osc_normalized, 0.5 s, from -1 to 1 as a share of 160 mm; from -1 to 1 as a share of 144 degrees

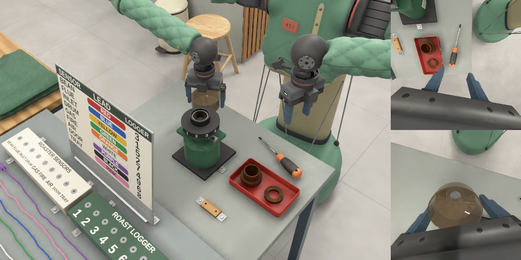R 518 -176 77, 0 0 -100, -30 95 0, 107. L 568 164 222, 0 0 -100, -89 45 0, 54. Camera 1343 394 989, -55 -42 -72, -56 83 -5

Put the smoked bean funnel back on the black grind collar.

[-0.002, -0.002, -0.001, 0.000, 0.001, 0.000, -0.75, 0.000, 0.000, 0.000, 0.000, 0.000, 0.000, 0.02]
